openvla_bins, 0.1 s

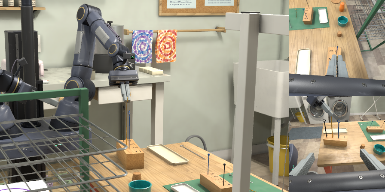R -334 17 1667, 81 38 45, 43 12 -89, 110. L -68 12 1823, 16 86 -49, -97 4 -25, 2. Camera 622, 1 -98 -20

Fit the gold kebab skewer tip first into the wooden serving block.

128 128 128 128 128 128 255 128 131 129 128 128 128 1
